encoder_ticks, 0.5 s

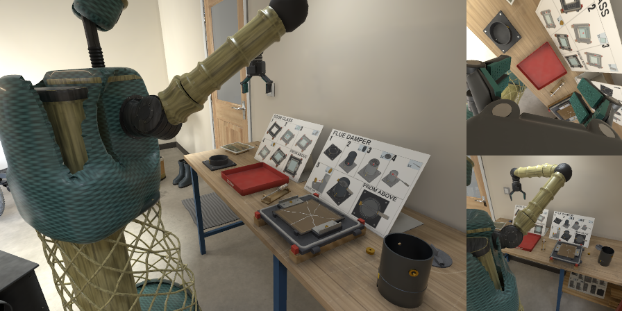R joints 152 50 37 109 -56 -81 38, 652 -336 423, 0 0 -100, 0 -100 0, 112. Torso joints 661. Base. Camera -586 -858 568, 83 45 -33, 46 -89 -6
3783,2617,2466,3286,1410,1121,2482,112,661,0,0,2048

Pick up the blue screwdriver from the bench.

3773,2557,2461,3287,1387,1176,2595,72,661,0,0,2047
